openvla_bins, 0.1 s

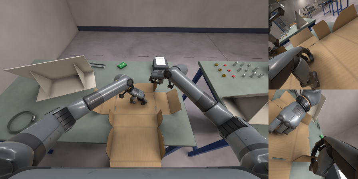R 147 -53 785, -1 42 91, -88 -43 19, 0, tips 16 32 108, 24 46 107, 6 46 64, -14 43 56. L 28 99 757, 0 72 70, -100 -1 1, 22, tips 17 -20 107, 26 -72 109, 6 -44 75, -13 -40 67. Base. Head 0 52. Camera 659, 0 -62 -79

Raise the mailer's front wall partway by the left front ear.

128 133 121 127 129 127 0 128 129 127 128 127 127 128 128 128 128 128 128 128 128 128 128 128 128 60 128 128 128 128 128 128 128 128 128 128 128 128 128 128 128 128 128
